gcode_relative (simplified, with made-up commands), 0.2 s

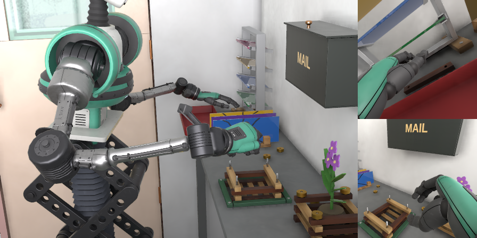R 454 -297 213, 7 70 -71, 84 34 43, 32, tips 15 23 125, 24 71 126, 6 70 125, -10 40 66, -22 39 59. L 409 594 33, 41 -3 -91, -90 -14 -41, 26, tips 68 -88 86, 31 -124 113, 6 -133 120, -20 -125 114, -44 -105 99. Base. Camera 402 -1432 641, -8 95 -29, 100 7 -4

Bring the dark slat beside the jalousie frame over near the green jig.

T1 G91 G1 X0.0 Y0.0 Z0.0 A0.0 B0.0 C0.0 S32.6
T2 G91 G1 X-13.3 Y11.9 Z11.3 A-4.3 B5.8 C-1.6 S25.5
